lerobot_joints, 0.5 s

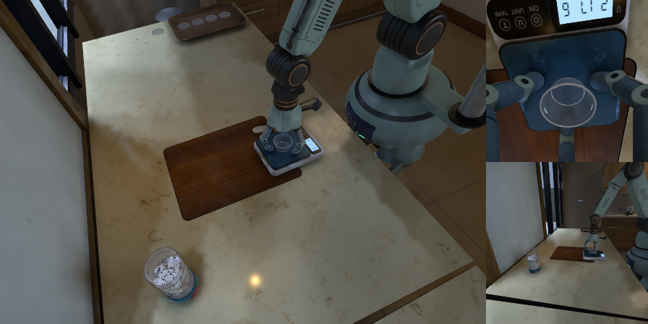R joints -7 13 128 -3 28 -46, 343 44 50, 0 0 -100, 58 82 0, 56, tips 0 -36 146, 31 18 146, -31 18 146. Torso joints 167. Camera 606 503 659, -17 -58 -79, -92 38 -8
{"j1.pos": -6.7, "j2.pos": 13.2, "j3.pos": 128.0, "j4.pos": -2.6, "j5.pos": 27.8, "j6.pos": -45.7, "grip.pos": 39, "thumb_x.pos": 0.0, "thumb_y.pos": -36.3, "thumb_z.pos": 146.3, "index_x.pos": 31.0, "index_y.pos": 18.0, "index_z.pos": 146.4, "middle_x.pos": -31.3, "middle_y.pos": 17.7, "middle_z.pos": 146.3, "t1.pos": 167.0}

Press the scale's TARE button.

{"j1.pos": -6.8, "j2.pos": 10.2, "j3.pos": 127.7, "j4.pos": -2.4, "j5.pos": 31.1, "j6.pos": -45.9, "grip.pos": 49, "thumb_x.pos": 0.0, "thumb_y.pos": -43.3, "thumb_z.pos": 146.3, "index_x.pos": 37.1, "index_y.pos": 22.0, "index_z.pos": 146.4, "middle_x.pos": -37.3, "middle_y.pos": 21.7, "middle_z.pos": 146.3, "t1.pos": 167.1}
